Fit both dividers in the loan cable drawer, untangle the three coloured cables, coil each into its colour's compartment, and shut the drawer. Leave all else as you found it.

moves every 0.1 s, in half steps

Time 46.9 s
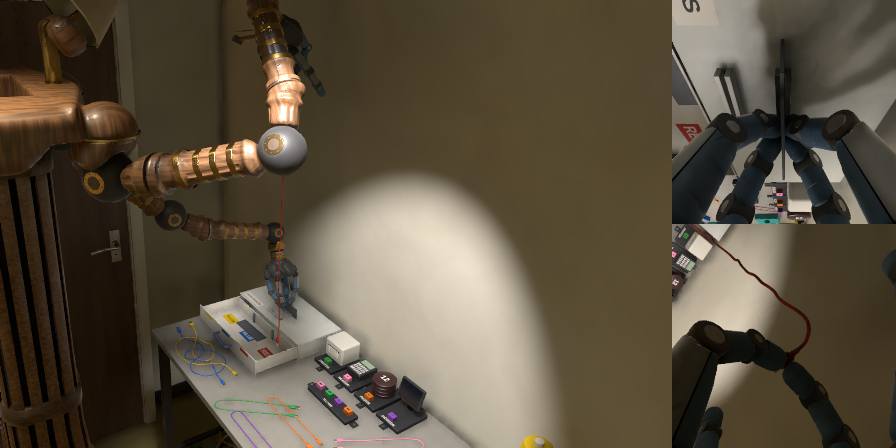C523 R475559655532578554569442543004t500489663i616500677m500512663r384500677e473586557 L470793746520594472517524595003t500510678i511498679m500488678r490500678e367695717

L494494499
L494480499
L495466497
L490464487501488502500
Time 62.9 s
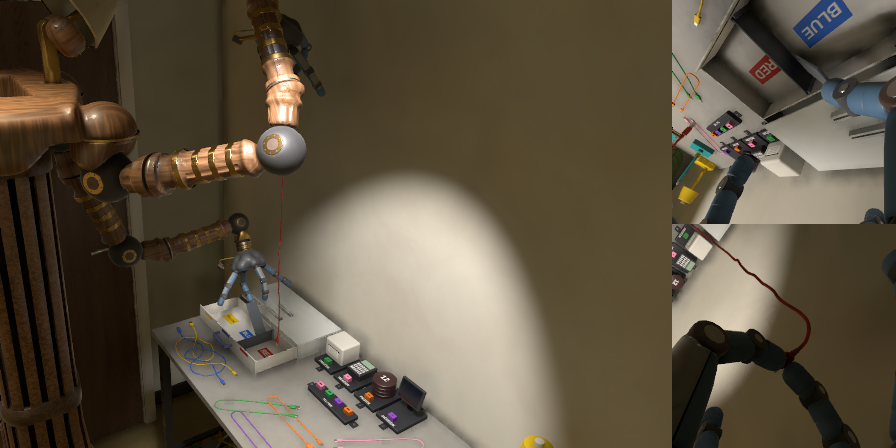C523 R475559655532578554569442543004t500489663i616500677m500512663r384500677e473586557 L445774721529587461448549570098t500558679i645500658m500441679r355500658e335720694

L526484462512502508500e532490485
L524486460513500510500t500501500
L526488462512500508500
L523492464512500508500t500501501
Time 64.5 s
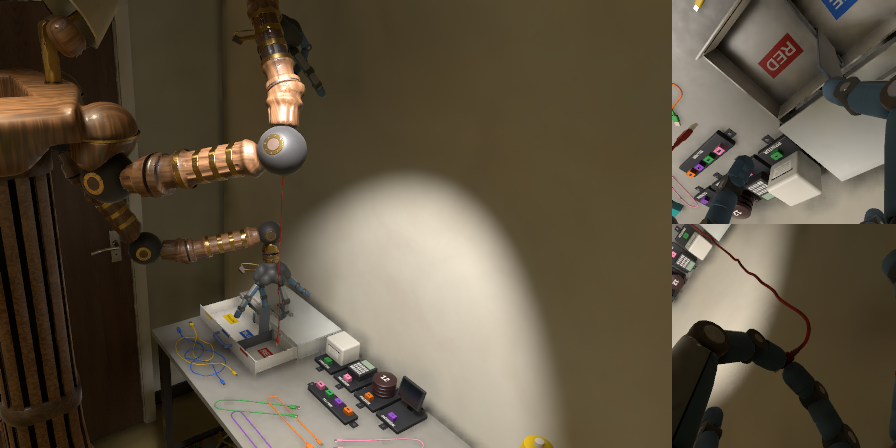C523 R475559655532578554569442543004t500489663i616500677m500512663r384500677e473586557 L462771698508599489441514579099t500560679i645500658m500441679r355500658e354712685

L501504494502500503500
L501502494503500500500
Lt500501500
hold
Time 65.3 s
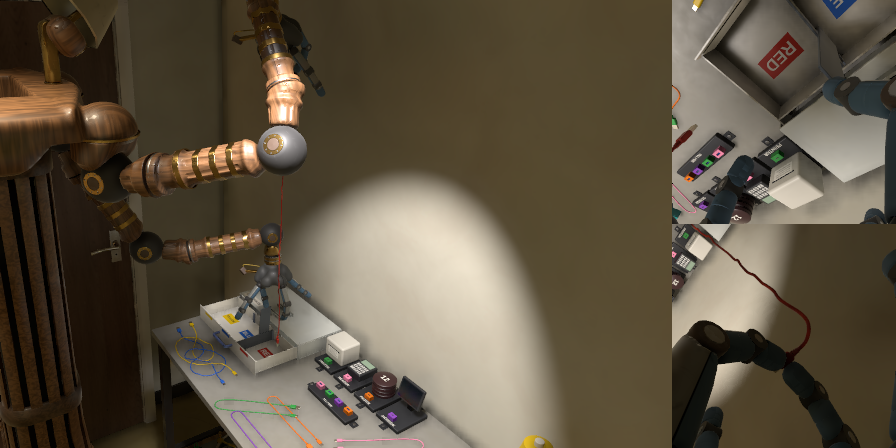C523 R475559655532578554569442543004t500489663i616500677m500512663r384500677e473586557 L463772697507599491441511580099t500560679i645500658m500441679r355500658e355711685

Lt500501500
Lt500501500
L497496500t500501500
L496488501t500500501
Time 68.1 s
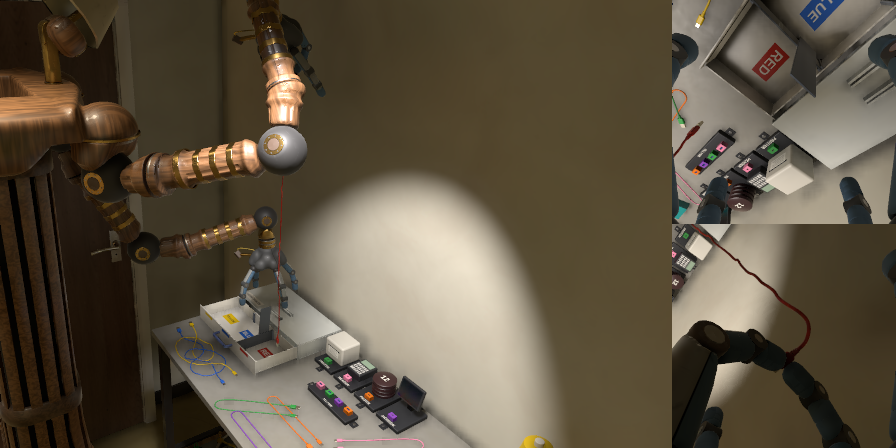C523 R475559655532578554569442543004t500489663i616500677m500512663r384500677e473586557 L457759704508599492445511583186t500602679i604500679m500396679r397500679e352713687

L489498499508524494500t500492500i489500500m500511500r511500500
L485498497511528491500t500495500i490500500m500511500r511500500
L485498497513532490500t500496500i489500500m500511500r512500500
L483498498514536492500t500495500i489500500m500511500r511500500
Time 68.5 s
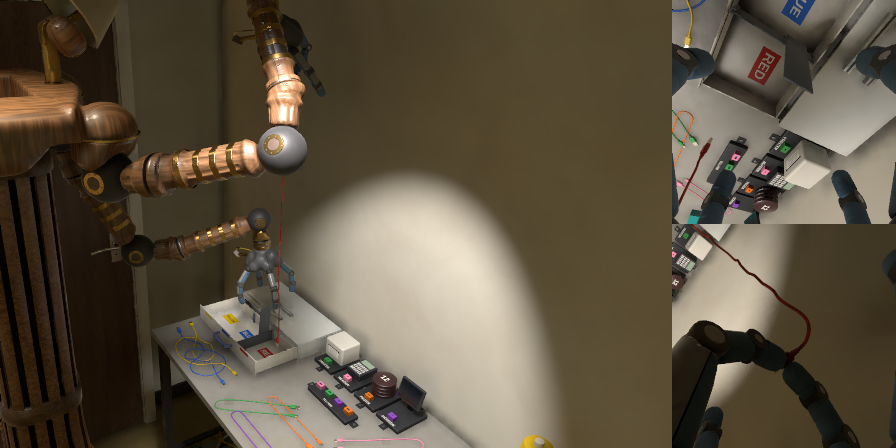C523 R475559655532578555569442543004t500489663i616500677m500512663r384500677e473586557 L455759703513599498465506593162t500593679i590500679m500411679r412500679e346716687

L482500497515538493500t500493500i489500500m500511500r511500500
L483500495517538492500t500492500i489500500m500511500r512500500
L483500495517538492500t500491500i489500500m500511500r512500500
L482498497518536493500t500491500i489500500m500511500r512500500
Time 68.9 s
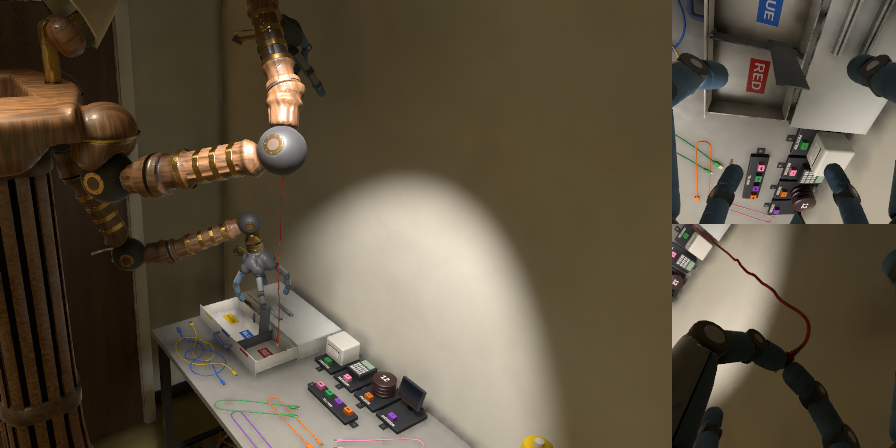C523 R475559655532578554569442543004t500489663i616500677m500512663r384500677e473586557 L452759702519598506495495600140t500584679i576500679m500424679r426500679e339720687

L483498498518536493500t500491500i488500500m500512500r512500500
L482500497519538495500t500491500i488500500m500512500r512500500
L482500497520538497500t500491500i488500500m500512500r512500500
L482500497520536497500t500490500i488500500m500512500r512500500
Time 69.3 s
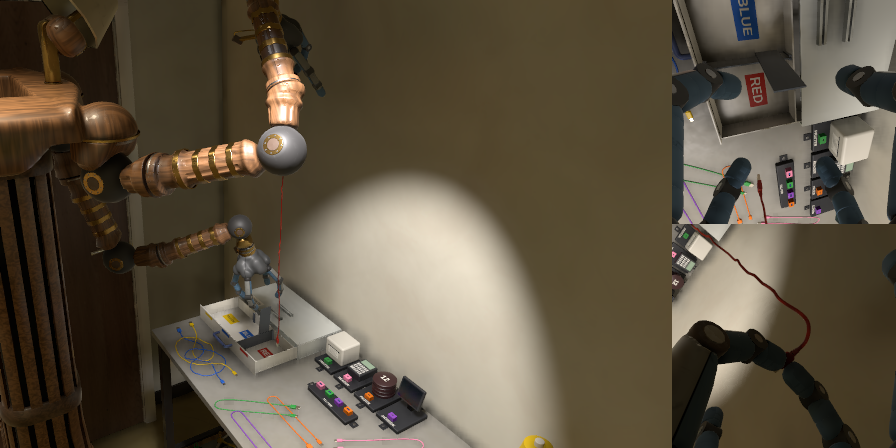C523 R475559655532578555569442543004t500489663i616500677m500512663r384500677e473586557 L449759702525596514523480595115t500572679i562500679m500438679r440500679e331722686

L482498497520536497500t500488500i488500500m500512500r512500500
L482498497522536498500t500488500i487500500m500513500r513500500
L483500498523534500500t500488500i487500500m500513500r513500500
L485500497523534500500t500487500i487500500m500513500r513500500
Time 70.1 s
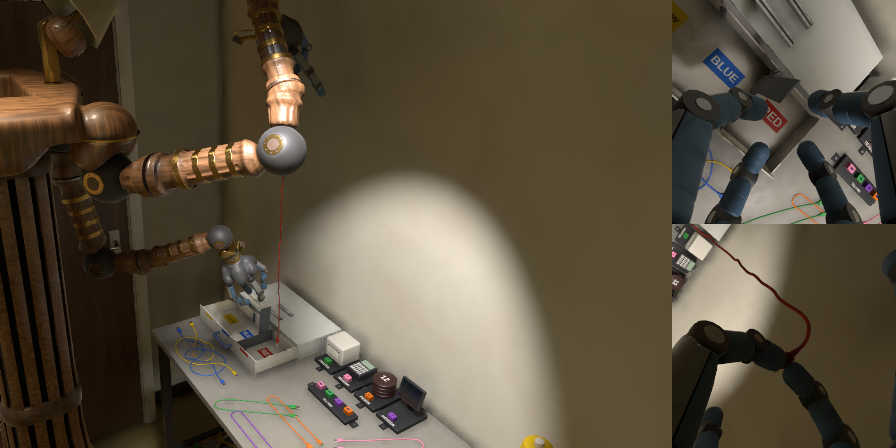C523 R475559655532578554569442543004t500489663i616500677m500512663r384500677e473586557 L443759701538588529568452556054t500541679i532500679m500468679r469500679e316726682

L482504497527532502500t500488500i495500500m500505500
L485506497528532500500t500499500i496500499m500504499r504500499
L486508496529530498500t500493496i484500493m500516493r515500493
L486514496530528496500t500496500i499500500m500501500r501500500
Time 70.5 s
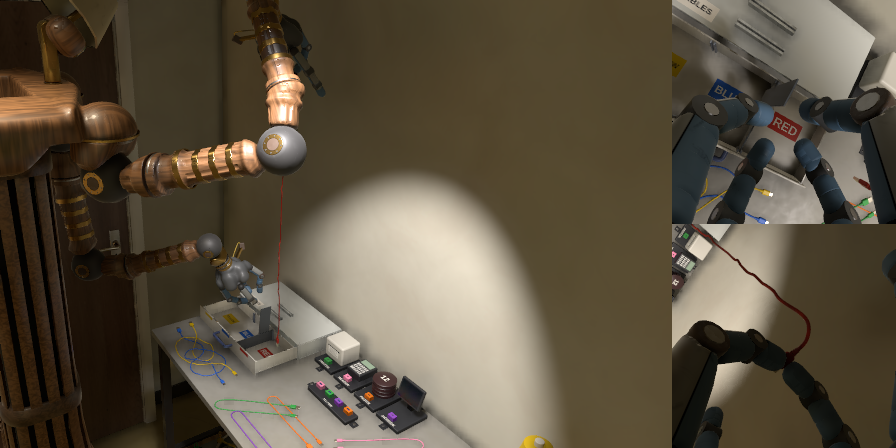C523 R475559655532578554569442543004t500489663i616500677m500512663r384500677e473586557 L441760700545581537579444527037t500532678i524500677m500476677r475500677e307727680

L486520496532526495500t500493498i493500497m500507497r507500497
L488524497532524492500t500488495i485500492m500515492r514500492
L490526497535522490500t500500501i505500502m500495502r495500502
L490528497535520490500t500499500i501500500m500499500r500500501
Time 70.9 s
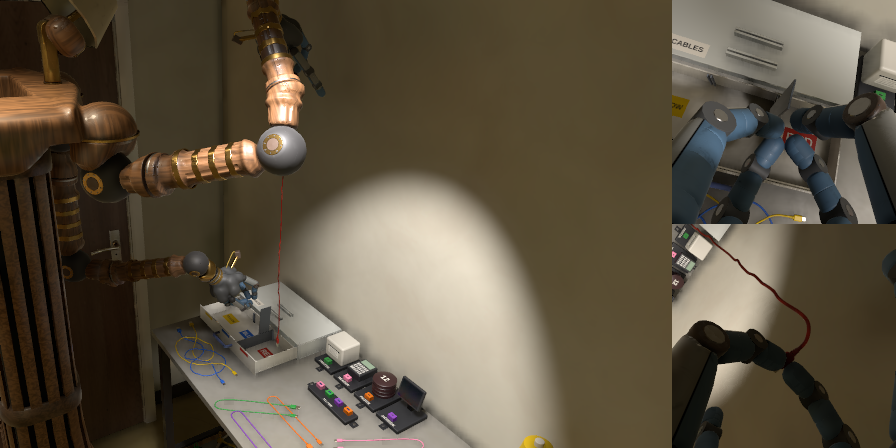C523 R475559655532578554569442543004t500489663i616500677m500512663r384500677e473586557 L439765700556568547578438496015t500521674i513500672m500487672r486500672e296728677

L490530497535518490500t500506505i514500507m500486507r487500507
L492530499534518488500t500503502i508500503m500492503
L493530498534516488500i507500503m500493503e474498506
Rm500487490 L494530499531512491500
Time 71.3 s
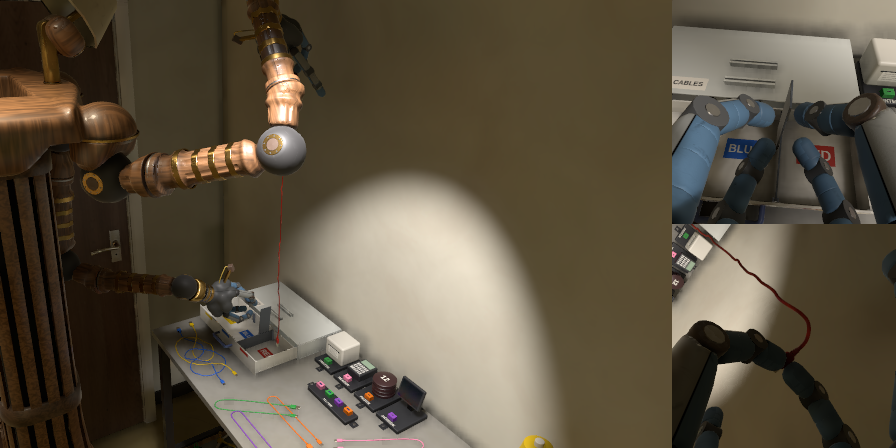C523 R475559655532578554569442543004t500489663i616500677m500512663r384500677e473586557 L438771699567550555572438469034t500527679i526500678m500474678r474500679e288728677

L497532500525510493500
L501532504519506495500
L502532506512504496500
L506532508506502498500
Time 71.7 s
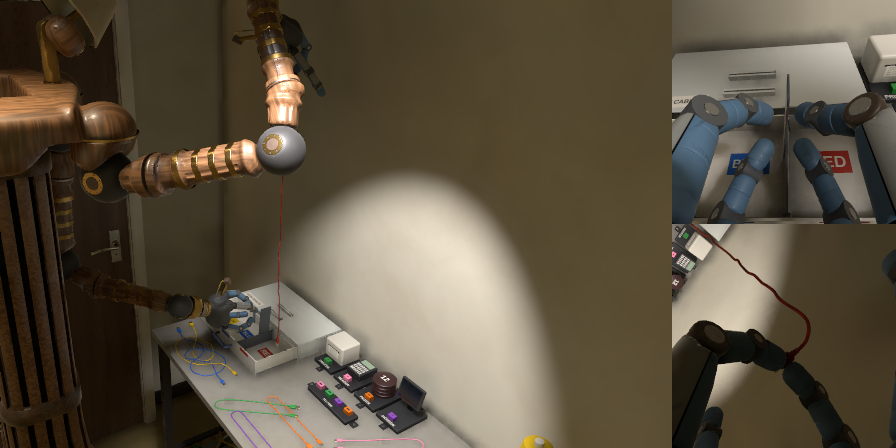C523 R475559655532578554569442543004t500489663i616500677m500512663r384500677e473586557 L439778700572538558567441455035t500527679i527500679m500473679r473500679e288728677

L507532509
L506530508502500499500
L505526509
L505524509
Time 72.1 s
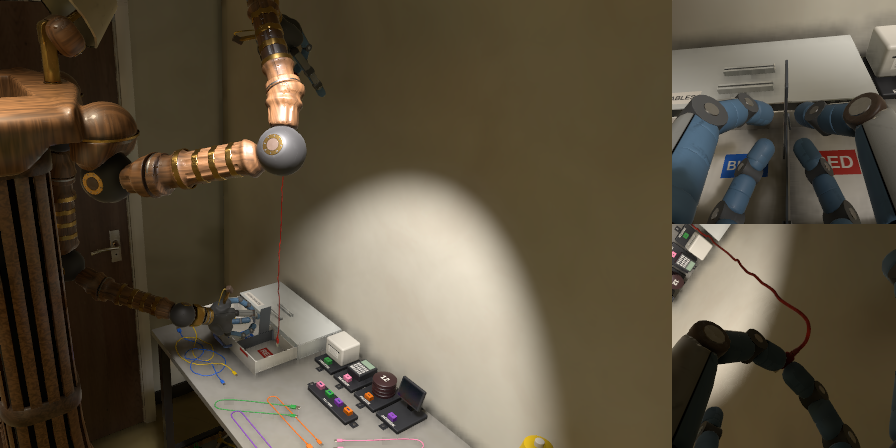C523 R475559655532578554569442543004t500489663i616500677m500512663r384500677e473586557 L442785702572537558567441454035t500527679i527500679m500473679r473500679e292728678

L505520506
L501512502
hold
hold
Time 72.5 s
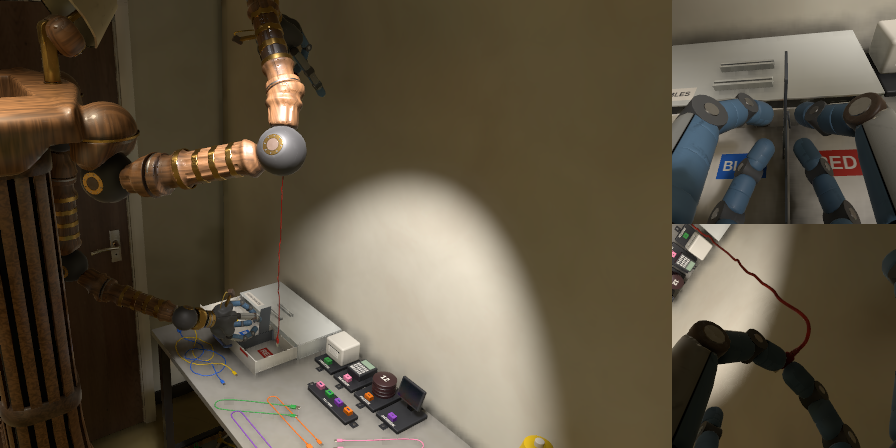C523 R475559655532578554569442543004t500489663i616500677m500512663r384500677e473586557 L443788702572537558567441454035t500527679i527500679m500473679r473500679e294728678

hold
L506506508
L515516516
L522520518
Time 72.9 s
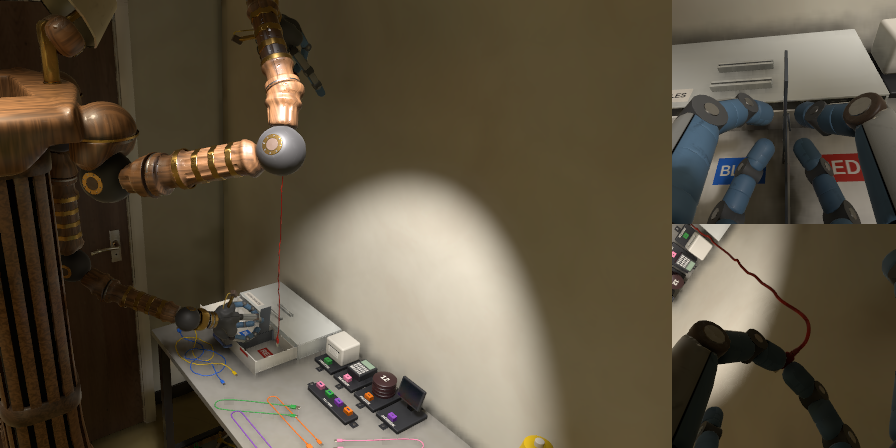C523 R475559655532578554569442543004t500489663i616500677m500512663r384500677e473586557 L445791705572537558567441454035t500527679i527500679m500473679r473500679e297728678

L522520518
L521518517
L514516514
L506508508
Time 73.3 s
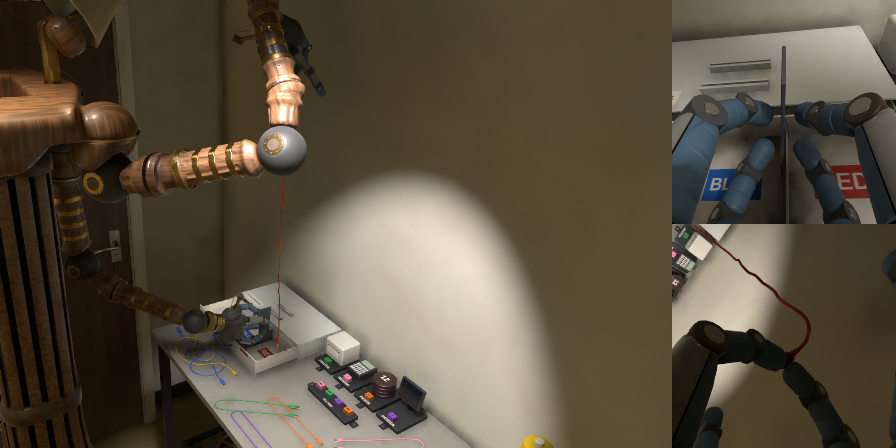C523 R475559655532578554569442543004t500489663i616500677m500512663r384500677e473586557 L450795708572537558567441454035t500527679i527500679m500473679r473500679e303728679

L500500503
hold
Lt500498500i497500500m500503500r503500500
Lt500496500i495500500m500505500r505500500
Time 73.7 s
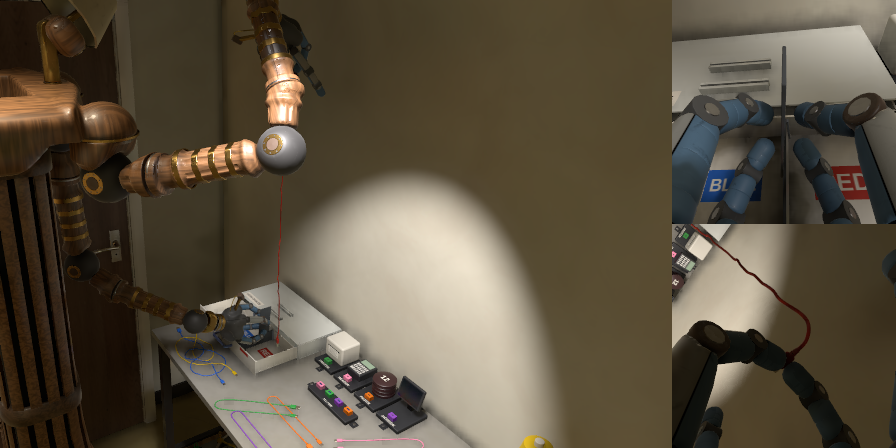C523 R475559655532578554569442543004t500489663i616500677m500512663r384500677e473586557 L450795708572537558567441454033t500526679i526500679m500474679r474500679e303728679

Lt500496500i495500500
Lt500496500i495500500m500505500r505500500
Lt500496500i495500500m500505500r505500500
Lt500496500i495500500m500505500r505500500
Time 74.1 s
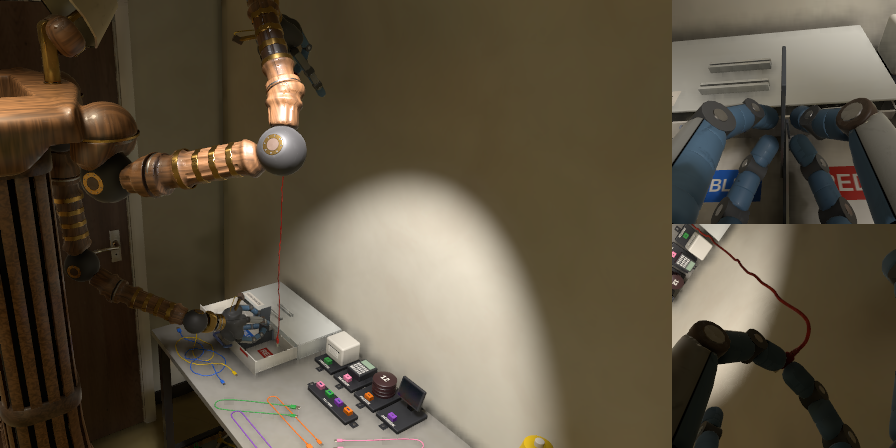C523 R475559655532578554569442543004t500489663i616500677m500512663r384500677e473586557 L450795708572537558567441454021t500521679i520500679m500480679r480500679e303728679

Lt500496500i494500500m500506500r506500500
Lt500496501i494500500m500506500r506500500
Lt500496501i494500500m500506500r506500500
Lt500495500i494500499m500506499r506500499
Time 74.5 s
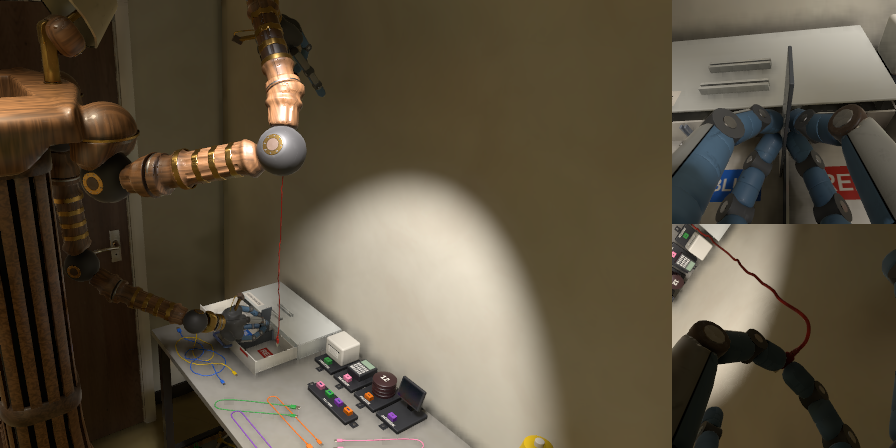C523 R475559655532578554569442543004t500489663i616500677m500512663r384500677e473586557 L450795708572537558567441454011t500516680i514500680m500485680r486501680e303728679

Lt500494499i494500499m500502499r507500499
Lt500495497i493500496m500508496r507499496
Lt500487492i479500487m499521487r520499487
Lt500479485i468501476m499533476r531499476
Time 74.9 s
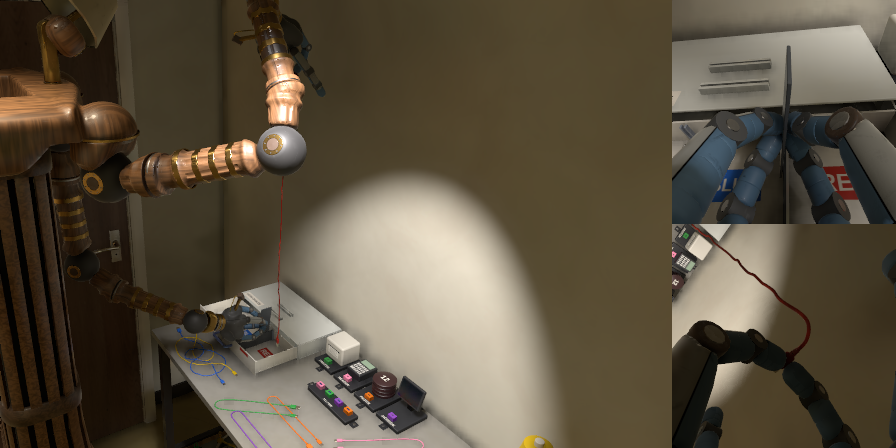C523 R475559655532578554569442543004t500489663i616500677m500512663r384500677e473586557 L450795708572537558567441454005t500513678i511499679m501488679r489501678e303728679

Lt500477484i465501473m499535473r534499473
Lr533498475
Li467501474m499533475
hold
Lm498533475
L497496500
L499480498
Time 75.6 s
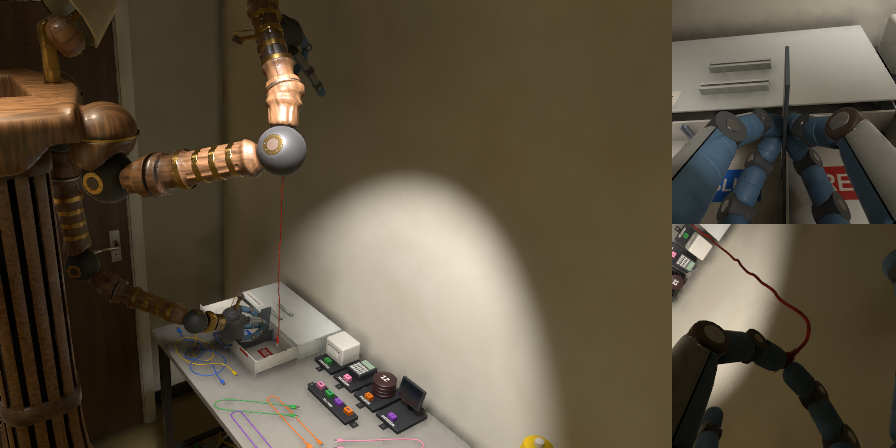C523 R475559655532578554569442543004t500489663i616500677m500512663r384500677e473586557 L450795708572537558567441454003t500512677i511499678m501489678r490501678e303728679

L499462498
L500444497
L500434497497500500500
L497436500488496494500
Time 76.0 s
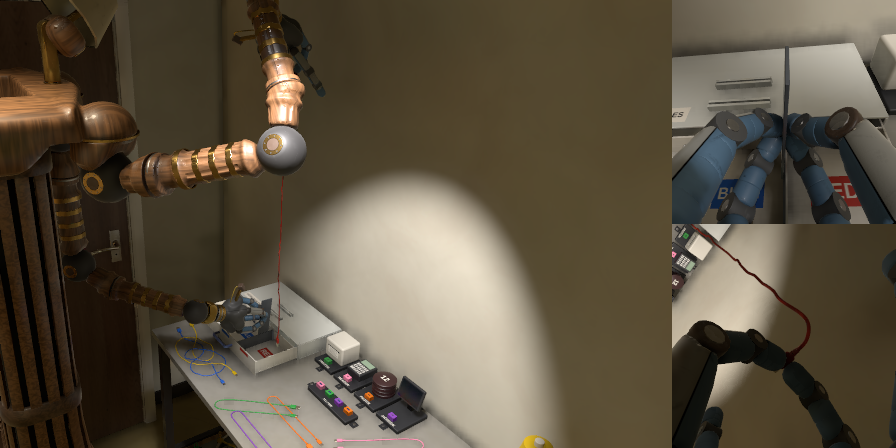C523 R475559655532578555569442543004t500489663i616500677m500512663r384500677e473586557 L450784707572538558567441455003t500512677i511499678m501489678r490501678e300728679

L491446505476490489500
L487468510465482485500t500479486i467502474r532497475
L484492515458478482500
L482500517455476479500
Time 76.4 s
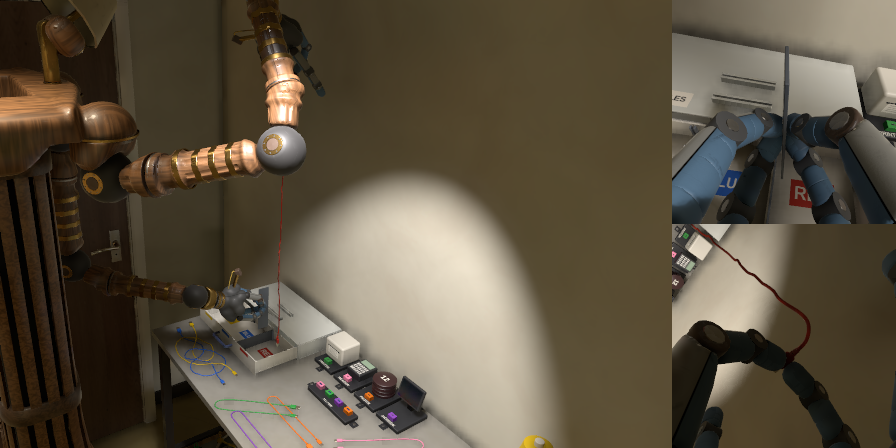C523 R475559655532578555569442543004t500489663i616500677m500512663r384500677e473586557 L448777709570545556563425480003t500512677i511499678m501489678r490501678e296728678

L481500515454474481500
L481500515455474482500
L481500515456472484500
L481500518456472484500
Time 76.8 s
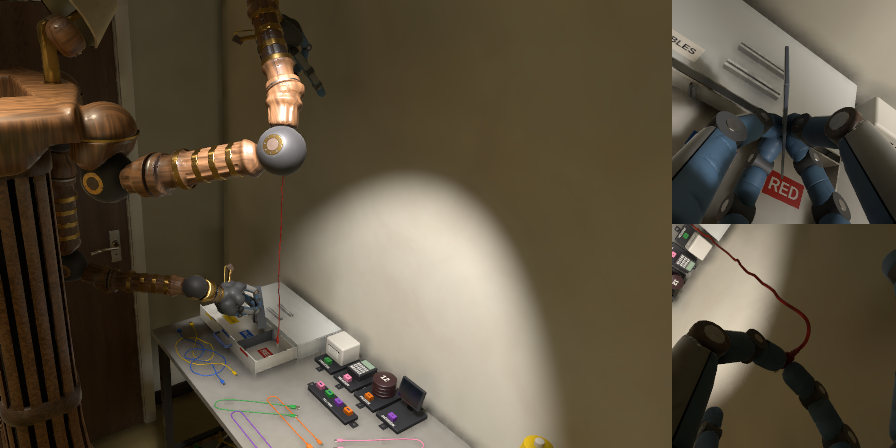C523 R475559655532578555569442543004t500489663i616500677m500512663r384500677e473586557 L444778712566554553551417520003t500512677i511499678m501489678r490501678e294728678

L481500518458470482500r532496475
L482502517458468482500
L482502517458468485500
L481500518459468487500
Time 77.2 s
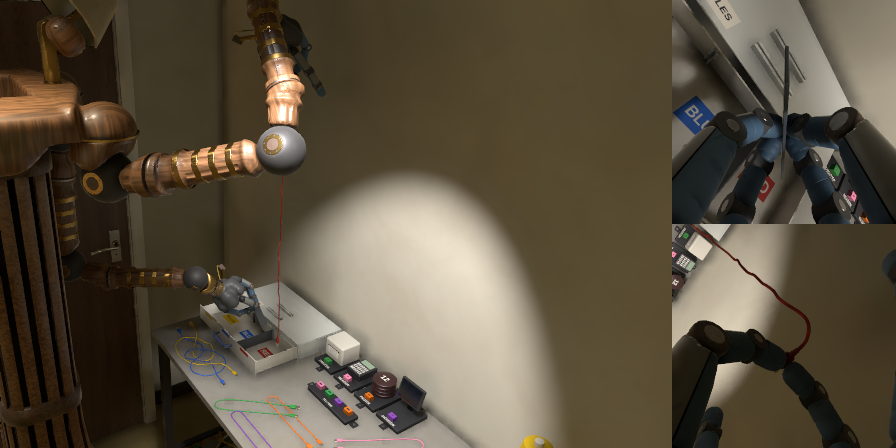C523 R475559655532578555569442543004t500489663i616500677m500512663r384500677e473586557 L441779716561562549531424558003t500512677i511499678m501489678r490501678e293728678

L481500515459466487500
L482500517460464486500
L482500517462464487500
L481500518462462487500
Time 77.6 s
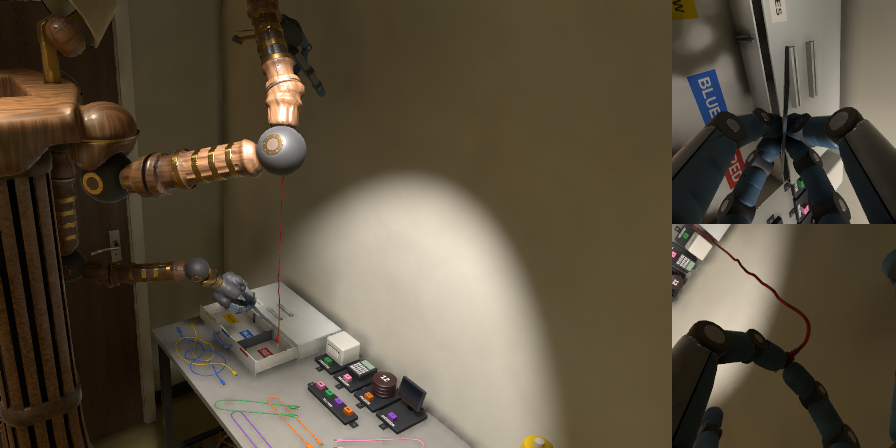C523 R475559655532578555569442543004t500489663i616500677m500512663r384500677e473586557 L437779719556570544503445583003t500512677i511499678m501489678r490501678e293728678

L482500517462462487500t501479486i466503474m497533475r532495475
L481502515463462489500
L481500515464460490500
L482500517465458492500
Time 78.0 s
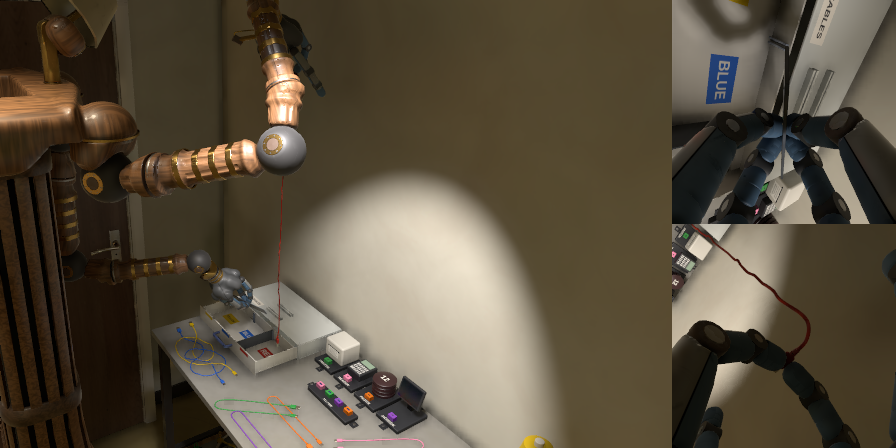C523 R475559655532578554569442543004t500489663i616500677m500512663r384500677e473586557 L433780722550577539472472592003t500512677i511499678m501489678r490501678e294728678

L482502517465458492500
L482502517465458492500
L481500518468456492500
L482500517469456494500
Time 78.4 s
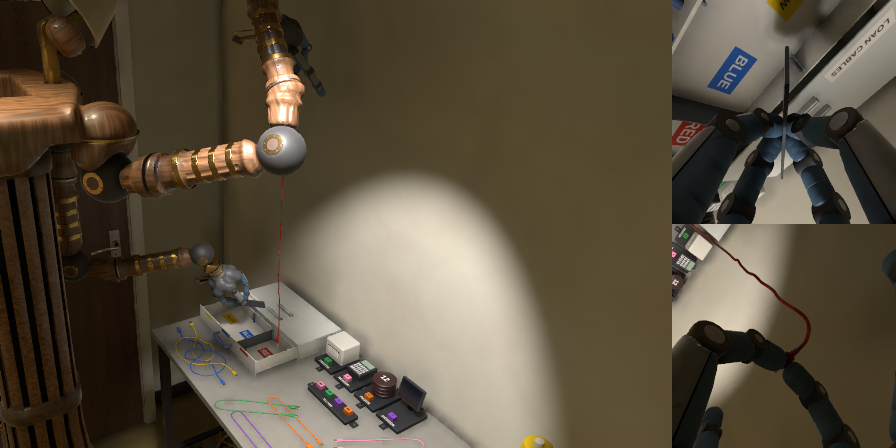C523 R475559655532578554569442543004t500489663i616500677m500512663r384500677e473586557 L429781726544583534441498581003t500512677i511499678m501489678r490501678e296728679

L482500517469456494500
L481500518469454494500t501480486r532494475
L481502518471454495500
L482500517472454497500
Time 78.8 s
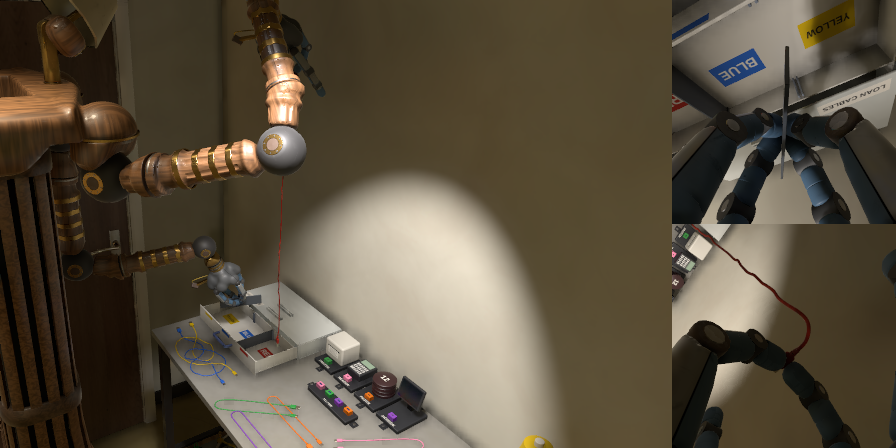C523 R475559655532578554569442543004t500489663i616500677m500512663r384500677e473586557 L425782729537589528417518553003t500512677i511499678m501489678r490501678e299728680

L484502515472454497500
L486514514478458497500
L486528511484468500500
L489538506490482500500
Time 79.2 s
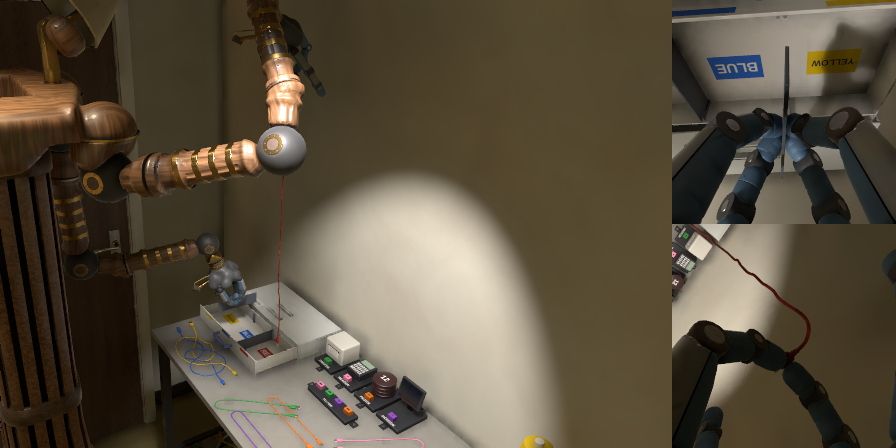C523 R475559655532578554569442543004t500489663i616500677m500512663r384500677e473586557 L422785732531592523406526521003t500512677i511499678m501489678r490501678e302728682

L497542502
L498538501
L497530500
L497516500t501480487i466504473r532493475
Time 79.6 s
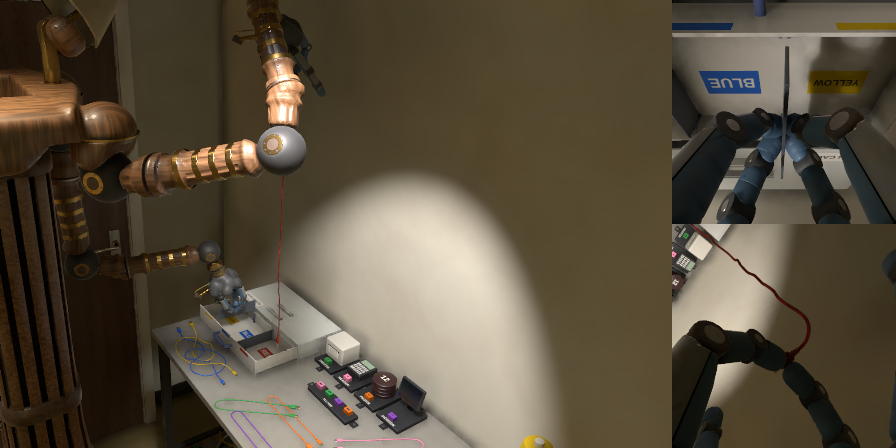C523 R475559655532578554569442543004t500489663i616500677m500512663r384500677e473586557 L422794732530593522405526518003t500512677i511499678m501489678r490501678e302728682

hold
L497498500
hold
L496500501499498498500
L496502501497496500500
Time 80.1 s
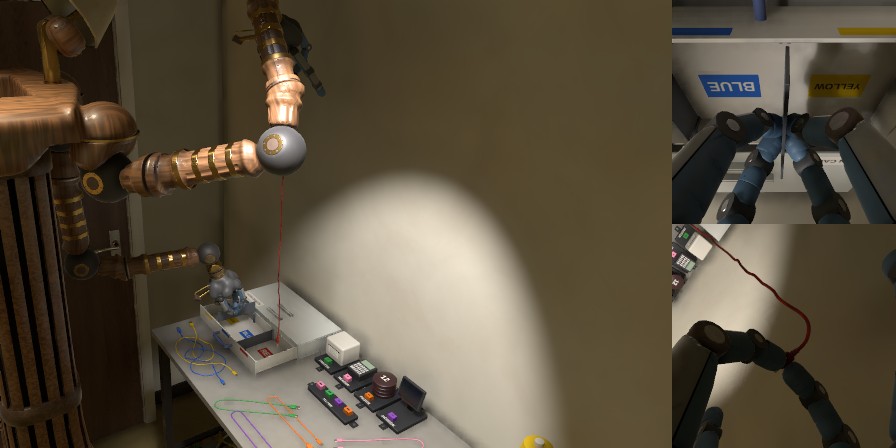C523 R475559655532578554569442543004t500489663i616500677m500512663r384500677e473586557 L422795732530593522405527518003t500512677i511499678m501489678r490501678e302728682

L496504501496494501500
L496506501496496501500
L496510501497498500500
L496512501
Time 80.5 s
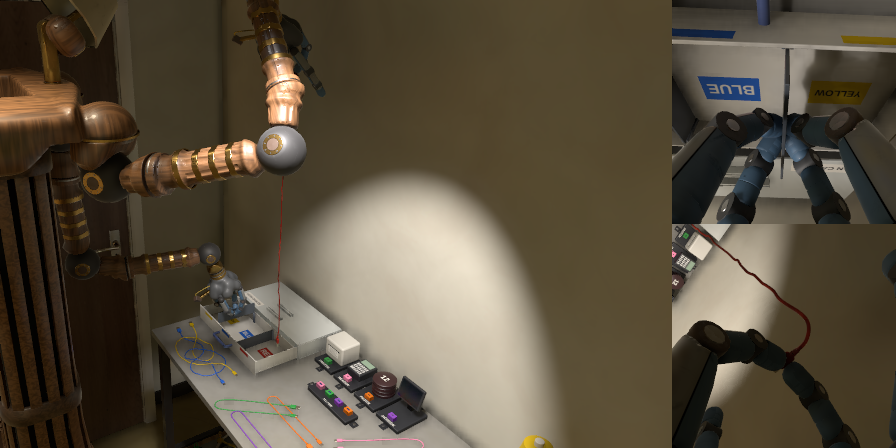C523 R475559655532578554569442543004t500489663i616500677m500512663r384500677e473586557 L422797732529593520405527514003t500512677i511499678m501489678r490501678e303728682

L496512501
Lt501480487m496533475r532492475
hold
L496502498t501481487
hold
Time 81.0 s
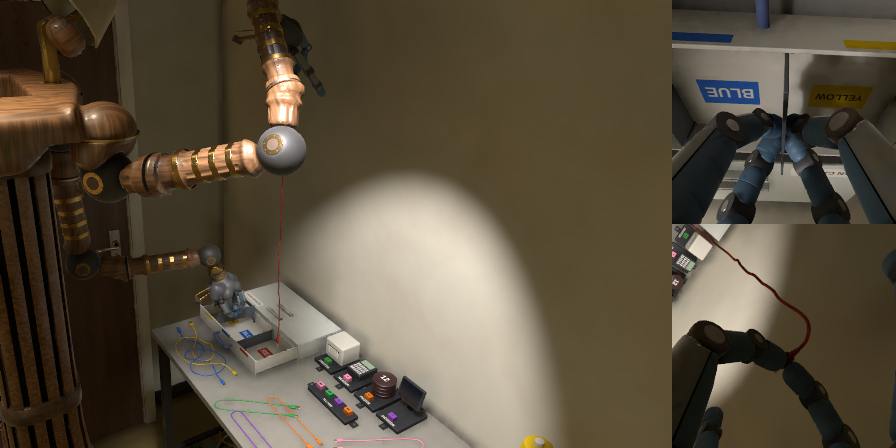C523 R475559655532578554569442543004t500489663i616500677m500512663r384500677e473586557 L422798732529594520405527514003t500511677i510499678m501488678r490500678e303728682

Lt501481487i466505473
L497502500t501481487r532492475
L498502501502500499500t501481488
L497504500503500495500t501481488
L494508499507500492500t501481488m496534474
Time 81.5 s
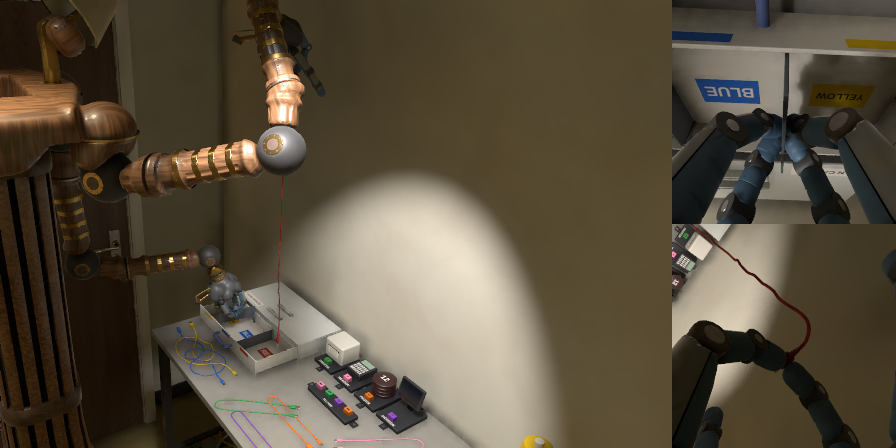C523 R475559655532578554569442543004t500489663i616500677m500512663r384500677e473586557 L422798732531593522405528514003t500511677i510499678m501488678r490500678e302728682

L493510498507500492500t501481488
L493510498507502492500t501482488
Lt501482488r532492475
Lt501482488
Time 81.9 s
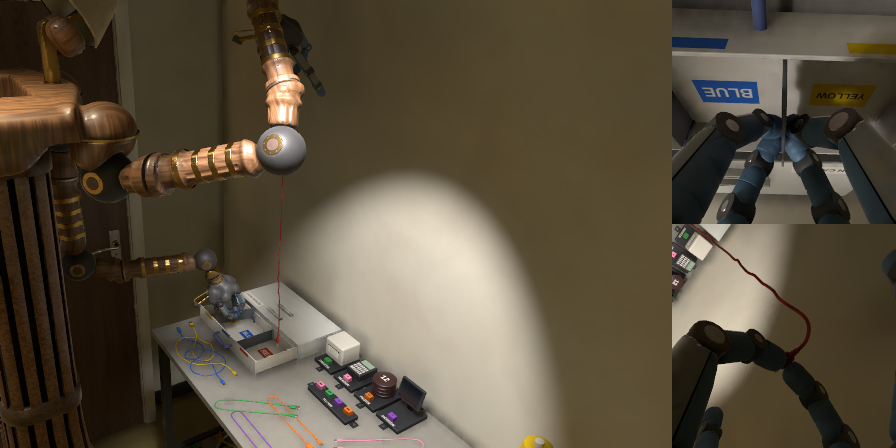C523 R475559655532578554569442543004t500489663i616500677m500512663r384500677e473586557 L422799732534591524406531516003t500511677i510498678m501488678r490500678e300728681

Lt501482488i466506473r532491475
Lt501482488
Lt501482488
L494498499498500501500t501482489
L494492499498500504500t501482489
L496488498497502505500t501482489
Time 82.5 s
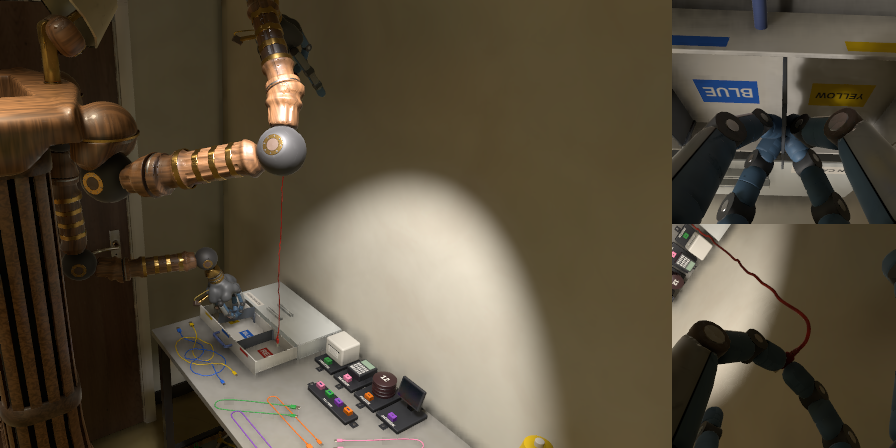C523 R475559655532578554569442543004t500489663i616500677m500512663r384500677e473586557 L422798732532592523406529516003t500511677i510499678m501488678r490500678e301728681

L497488500495502504500t501482488
L497488502t501482488
L498488501t501482488r532490475
Lt501482488m495534474
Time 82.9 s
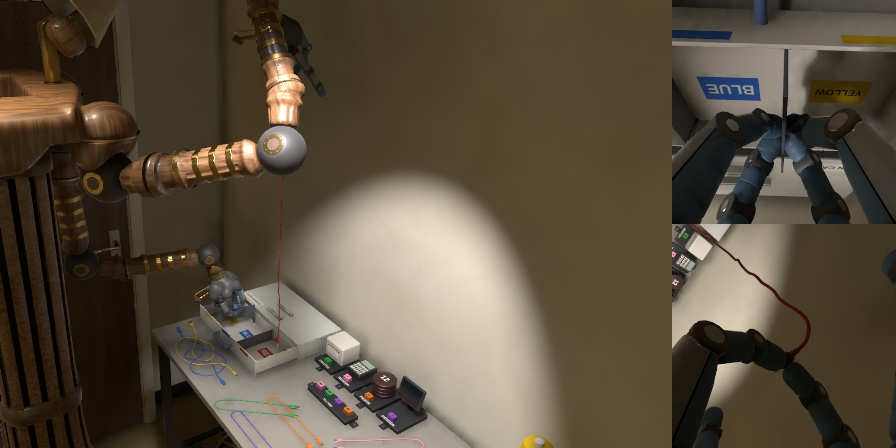C523 R475559655532578554569442543004t500489663i616500677m500512663r384500677e473586557 L422796732531593521405528516003t500511678i510499678m501489678r490500678e302728682

L498498501t501482488
Lt501482488
Lt501482488i466506473
Lt501482488
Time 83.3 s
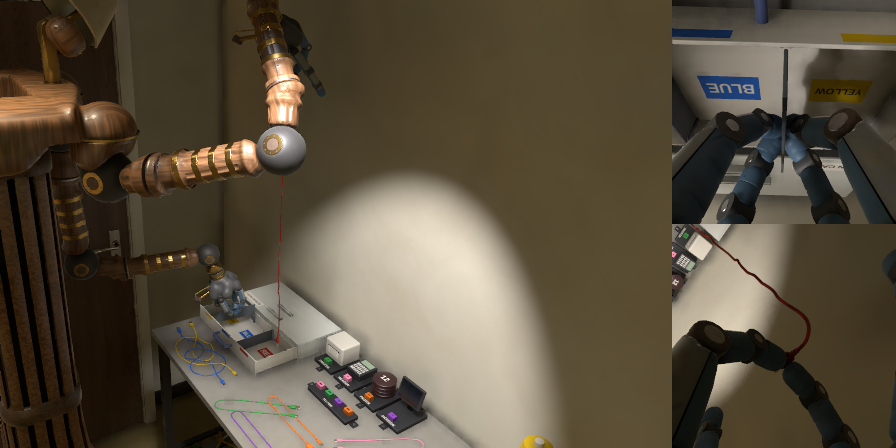C523 R475559655532578554569442543004t500489663i616500677m500512663r384500677e473586557 L422796732531593521405528516003t500511678i510499678m501489678r490500678e302728682

Lt502482488
L497498500502502499500t502482488
L496498498505502493500t502482488
L494498499507500492500t502482488i466507473
L494498499507500492500t502482488r532489475
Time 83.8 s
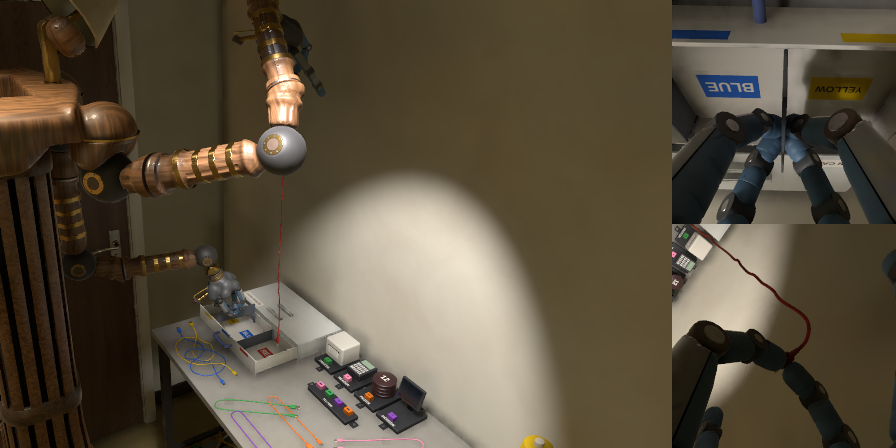C523 R475559655532578554569442543004t500489663i616500677m500512663r384500677e473586557 L422796732534591524406530517003t500511678i510499678m501489678r490500678e299728680

L496498498504500492500t502482488
Lt502482488
Lt502482488m495535473
Lt502482488
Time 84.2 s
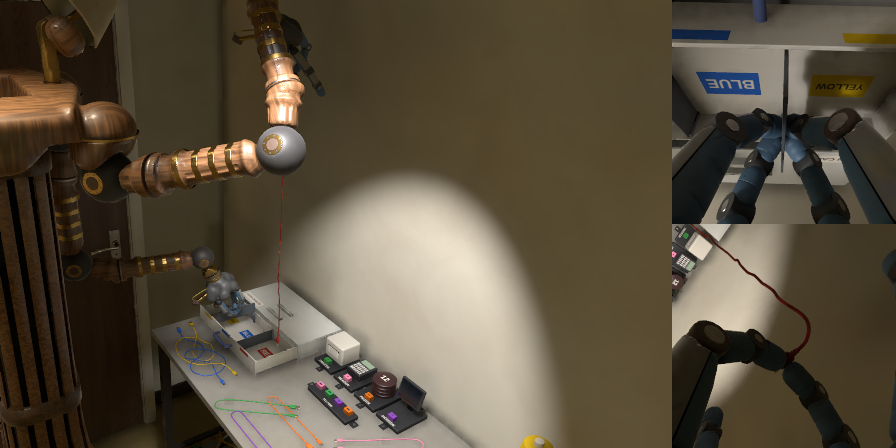C523 R475559655532578554569442543004t500489663i616500677m500512663r384500677e473586557 L422796732537590525407533518003t500511678i510499678m501489678r490500678e297728679

Lt502482488
Lt502482488
Lt502482488
L496502501500498500500t502482488m494535473
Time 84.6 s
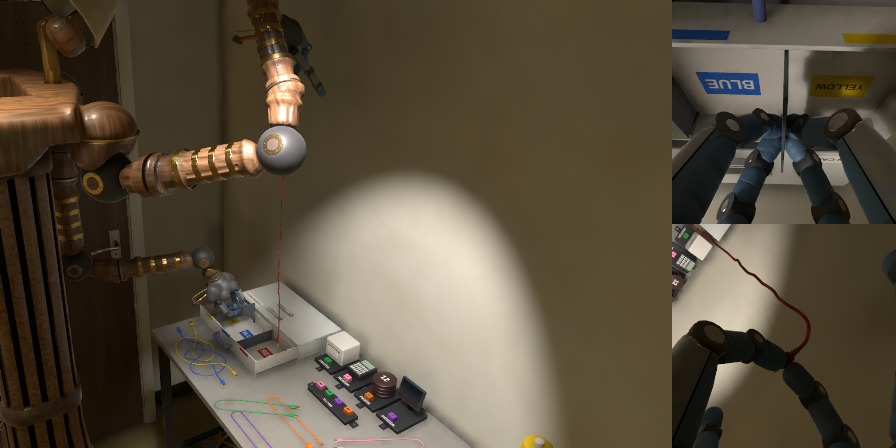C523 R475559655532578554569442543004t500489663i616500677m500512663r384500677e473586557 L422796732537590525407533517003t500511678i510499678m501489678r490500678e297728679

L494506499t502482488
L497508500502498499500t502482488
L497508500t502482488
L497508500t502482488
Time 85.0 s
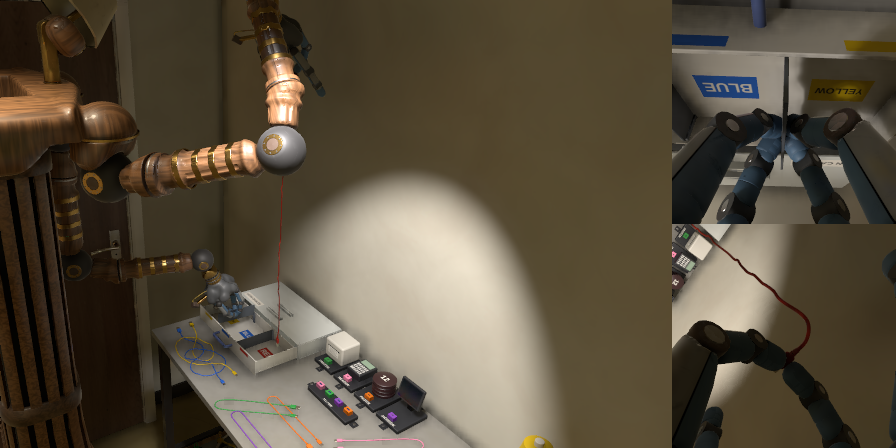C523 R475559655532578554569442543004t500489663i616500677m500512663r384500677e473586557 L422798732536589526407533517003t500511677i510499678m501488678r490500678e297728679

L497508500t502483489r532489475
L496506498t502483489
Lt502483489
L494504499t502483489
